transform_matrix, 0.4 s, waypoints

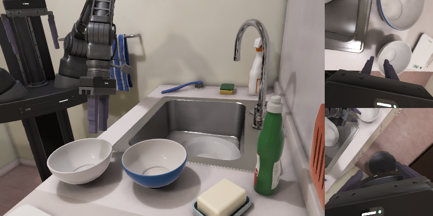R 320 -4 496, 1 0 -100, 0 -100 0, 110. L 584 67 275, 18 -26 -95, 54 -78 32, 34. Camera 1188 -104 560, -78 51 -37, 57 82 -7
right matrix: 1.000 0.000 0.007 0.320 0.000 -1.000 0.005 -0.004 0.007 -0.005 -1.000 0.496; gripper: 0.110
left matrix: 0.819 0.545 0.178 0.584 0.573 -0.777 -0.260 0.067 -0.003 0.315 -0.949 0.275; gripper: 0.034

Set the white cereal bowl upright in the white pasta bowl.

left matrix: 0.819 0.545 0.180 0.589 0.574 -0.777 -0.259 0.057 -0.002 0.316 -0.949 0.243
